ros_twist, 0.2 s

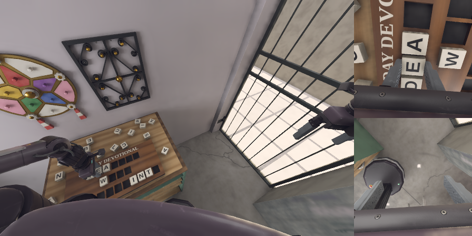R 402 -417 380, 0 0 -100, 0 -100 0, 110. L 253 465 51, 1 0 -100, -82 -58 0, 39. Base. Camera 130 13 722, 64 10 -76, 16 -99 0

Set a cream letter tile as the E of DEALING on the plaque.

right_twist: {linear: {x: 0.000, y: 0.000, z: 0.000}, angular: {x: 0.00, y: 0.00, z: 0.00}}
right_gripper: {position: 0.110}
left_twist: {linear: {x: -0.002, y: -0.001, z: -0.001}, angular: {x: 0.00, y: 0.00, z: 0.00}}
left_gripper: {position: 0.052}
cmd_vel: {linear: {x: 0.000, y: 0.000}, angular: {z: 0.00}}
